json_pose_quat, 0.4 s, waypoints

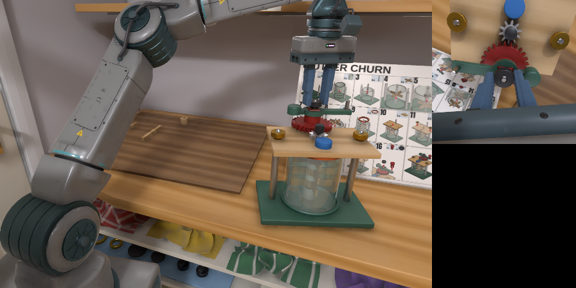R 352 -425 226, 0 0 -100, -38 92 0, 27. Base. Camera -259 -333 390, 89 17 -42, 19 -98 0
{"arm": {"position": [0.352, -0.425, 0.226], "rotation": [0.001, 0.195, -0.981, 0.002], "gripper": 0.027}, "base": [0.000, 0.000, 0.000]}

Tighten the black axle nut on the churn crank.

{"arm": {"position": [0.352, -0.425, 0.228], "rotation": [0.002, 0.292, -0.956, 0.000], "gripper": 0.041}}
